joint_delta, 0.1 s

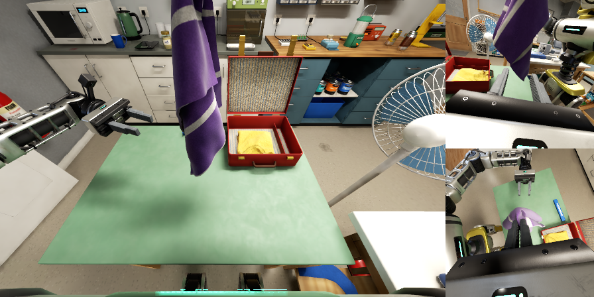R joints 109 21 -55 88 -66 95 -3, 376 17 536, 5 57 -82, 100 -9 0, 4. L joints 58 56 -64 74 -19 94 -96, 423 213 277, -32 -95 -5, -95 32 -1, 45. Torso joints 456. Base. Head 0 49. Camera 118 0 527, 66 0 -75, 0 -100 0

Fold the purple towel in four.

R499501501501500499498497 L509444473455456545472500 B500500500
